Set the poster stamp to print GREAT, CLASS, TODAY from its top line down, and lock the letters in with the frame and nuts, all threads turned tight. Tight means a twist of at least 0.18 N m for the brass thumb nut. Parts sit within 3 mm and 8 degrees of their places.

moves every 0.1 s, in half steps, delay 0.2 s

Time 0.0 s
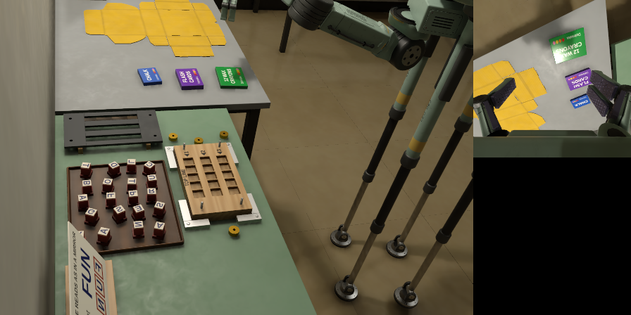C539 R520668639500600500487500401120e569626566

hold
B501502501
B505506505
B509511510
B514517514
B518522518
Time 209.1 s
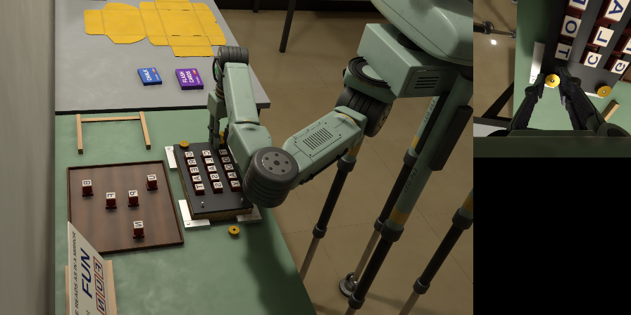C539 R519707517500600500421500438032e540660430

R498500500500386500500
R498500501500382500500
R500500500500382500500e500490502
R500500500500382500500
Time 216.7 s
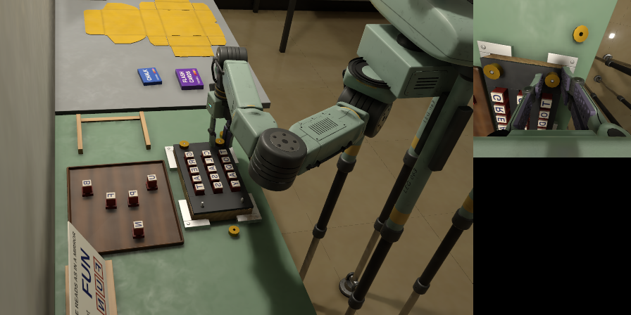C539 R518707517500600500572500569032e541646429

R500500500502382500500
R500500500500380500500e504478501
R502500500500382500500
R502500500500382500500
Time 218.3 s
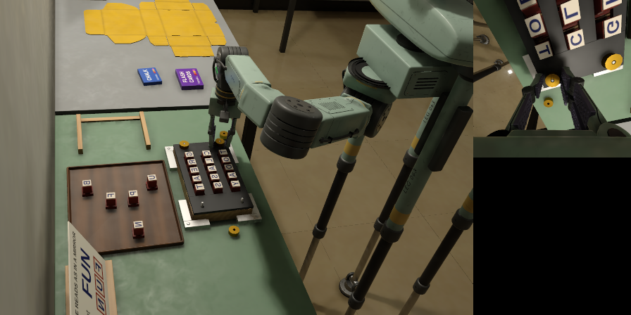C539 R519707517500600500400500508032e544631431

R498500500500596500500e496532491
R500500500500606500500
R500500500500606500500
R500500500500608500494
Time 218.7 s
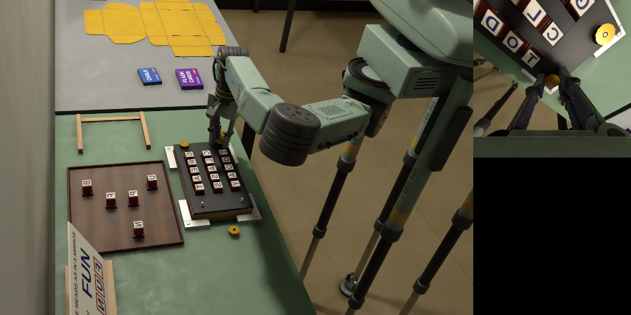C539 R519707516500600500430500572023e543636430

R500502500500606500500
R500502500498606500500e492530498
R500502500498606500500
R500502500498608500500
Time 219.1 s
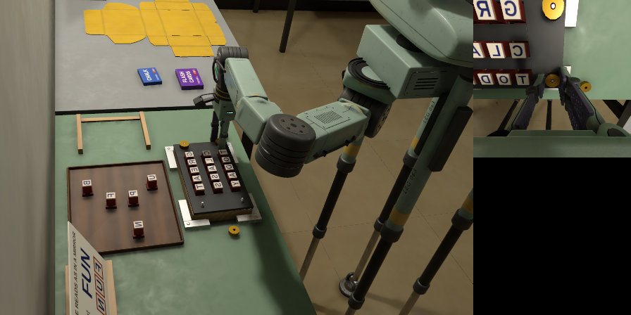C539 R519707516500600500493500600023e542642429

R500502498500606500500
R500502498498604500500
R500502498498606500500
R500502500498606500500e493524502
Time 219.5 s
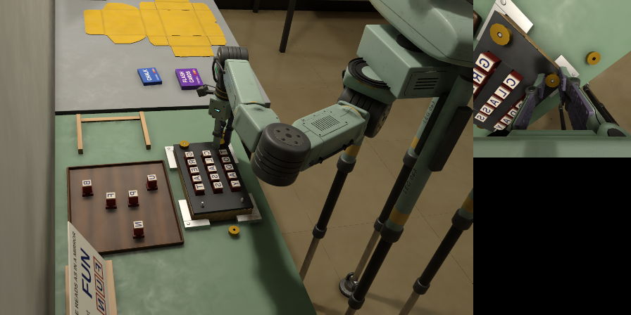C539 R518707517500600500573500568023e542646429

R500502498498604500500
R500502498500592500500
R499502498500580500500
R499502498498558500500
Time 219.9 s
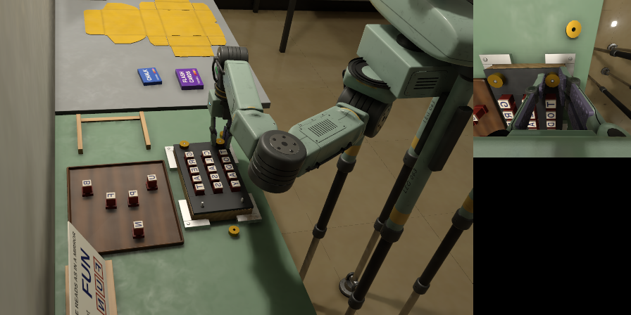C539 R519707517500600500600500507023e541650429

R499502498498544500500
R499502498498538500500
R499502498498536500500
R499500498500536500500
